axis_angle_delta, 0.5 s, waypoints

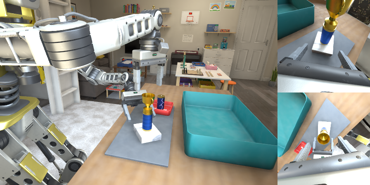R 513 -119 216, 2 1 -100, -84 -55 -2, 90. L 496 -61 60, 25 -79 -56, -95 -30 0, 101. Base. Camera 434 -677 384, 7 94 -33, 100 -7 2

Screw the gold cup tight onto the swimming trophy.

right position: -3.4 -4.0 3.4; rotation: 0.22 -0.98 0.00 15.3
left position: -2.0 7.4 6.2; rotation: -0.10 0.31 -0.95 0.3; gripper: 9.0
base: 0.0 0.0 0.0
